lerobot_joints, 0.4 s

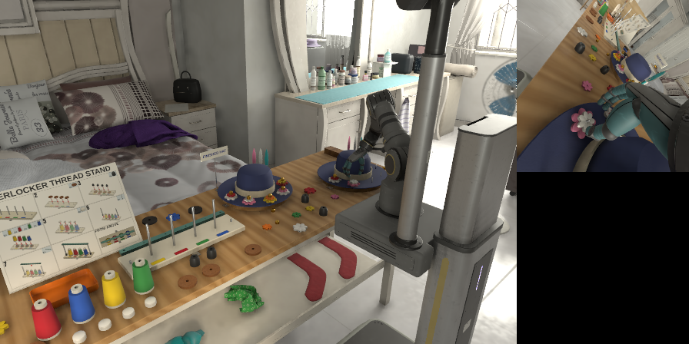R joints 29 53 -24 81 -125 -77 40, 423 -242 83, 0 0 -100, 42 91 0, 42, tips 13 12 105, 20 66 105, 6 67 105. Torso joints 549. Base. Camera -521 1059 784, 71 -58 -40, -64 -77 -2
{"j1.pos": 29.4, "j2.pos": 53.1, "j3.pos": -24.1, "j4.pos": 81.4, "j5.pos": -125.1, "j6.pos": -76.8, "j7.pos": 40.2, "grip.pos": 52, "thumb_x.pos": 12.7, "thumb_y.pos": 11.6, "thumb_z.pos": 104.8, "index_x.pos": 20.3, "index_y.pos": 66.4, "index_z.pos": 105.4, "middle_x.pos": 5.8, "middle_y.pos": 66.6, "middle_z.pos": 105.1, "t1.pos": 548.9, "forward.pos": 0.0, "left.pos": 0.0, "turn_left.pos": 0.0}

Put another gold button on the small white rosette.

{"j1.pos": 27.9, "j2.pos": 50.3, "j3.pos": -24.3, "j4.pos": 84.9, "j5.pos": -124.8, "j6.pos": -75.6, "j7.pos": 40.9, "grip.pos": 48, "thumb_x.pos": 12.7, "thumb_y.pos": 14.6, "thumb_z.pos": 104.8, "index_x.pos": 20.3, "index_y.pos": 63.4, "index_z.pos": 105.4, "middle_x.pos": 5.8, "middle_y.pos": 63.6, "middle_z.pos": 105.1, "t1.pos": 549.0, "forward.pos": 0.0, "left.pos": 0.1, "turn_left.pos": 0.0}
